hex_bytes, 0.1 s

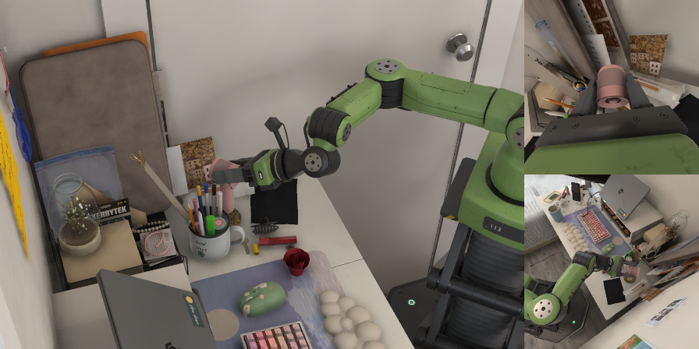R -74 1325 1317, -87 41 27, 42 34 84, 50. Camera 1467, 0 71 70, 100 0 0

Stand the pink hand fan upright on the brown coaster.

7D38088227F1802800823
